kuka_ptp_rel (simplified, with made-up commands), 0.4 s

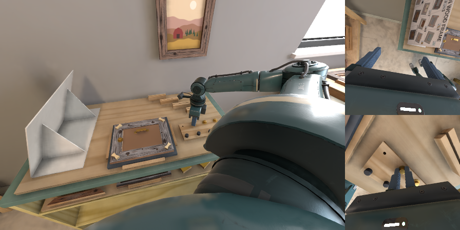R joints 45 90 -66 106 84 -70 -11, 346 -475 42, 0 0 -100, 47 -89 0, 14. L joints 112 35 -79 59 96 -99 -6, 596 253 415, 29 -19 -94, -56 -83 -1, 110. Torso joints 447. Base. Head -45 42. Camera 88 -59 522, 52 -53 -67, -71 -71 0

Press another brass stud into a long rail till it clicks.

R: PTP_REL {A1 2.14, A2 -0.91, A3 2.50, A4 1.31, A5 0.42, A6 -4.76, A7 1.76}
R: GRIP(0.0)
L: PTP_REL {A1 -0.03, A2 -0.03, A3 -0.01, A4 -0.11, A5 -0.01, A6 0.01, A7 -0.08}
